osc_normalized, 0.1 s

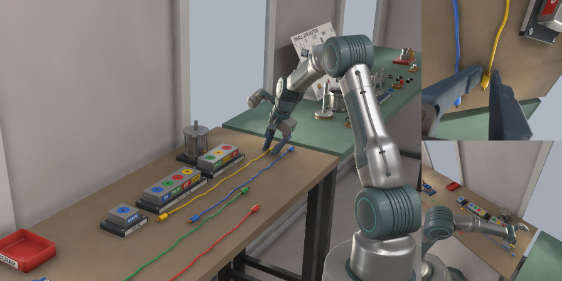R 398 -548 871, 29 -20 -94, 84 -42 35, 20. Camera 173 1267 1664, 21 -90 -39, -97 -23 0

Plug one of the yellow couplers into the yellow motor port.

[0.001, 0.000, -0.018, 0.000, 0.000, 0.000, 0.55]
